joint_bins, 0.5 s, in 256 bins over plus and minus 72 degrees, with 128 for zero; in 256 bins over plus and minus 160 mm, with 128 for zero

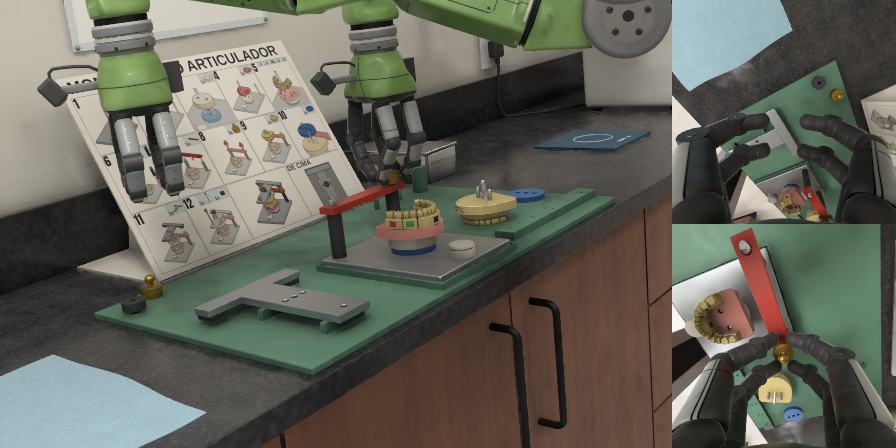R joints -33 37 4 73 116 152 165, 529 96 104, 0 0 -100, 96 -27 0, 7, tips 19 -13 146, 18 10 145, -18 11 145, -18 -11 146. L joints 25 21 64 19 132 132 -101, 569 421 148, 0 0 -100, 88 -48 0, 29, tips 18 23 131, 18 -22 130, -18 -22 131, -18 23 131. Torso joints 813. Base. Camera -199 929 327, 68 -68 -25, -72 -68 -13

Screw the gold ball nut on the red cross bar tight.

128 127 129 127 128 128 118 36 128 128 128 128 129 128 128 128 128 128 128 128 128 128 128 128 128 128 128 58 128 128 128 128 128 128 128 128 128 128 128 128 128 128 128 128
